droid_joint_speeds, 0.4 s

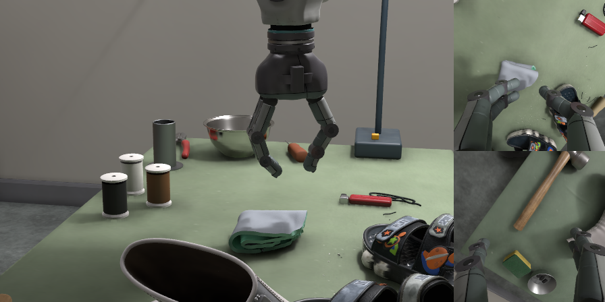R joints 84 3 -84 63 71 -86 -30, 677 34 144, 0 0 -100, 0 100 0, 126, tips 0 -75 146, 12 74 147, -12 74 147. L joints 20 109 -59 91 -64 41 41, 350 666 111, 1 3 -100, 45 89 3, 31, tips 0 24 145, 12 -23 147, -12 -24 146. Torso joints 173. Camera 1051 92 367, -80 54 -26, 56 83 0

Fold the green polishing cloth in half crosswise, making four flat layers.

[0.00, 0.00, 0.00, 0.00, 0.00, 0.00, 0.00, 0.00, 0.000, 0.000, 0.000, 0.000, 0.000, 0.000, 0.000, 0.000, 0.000, -0.01, 0.05, 0.02, 0.13, -0.01, 0.02, 0.09, 0.76, 0.000, 0.000, 0.000, 0.000, 0.000, 0.000, 0.000, 0.000, 0.000, 0.000]
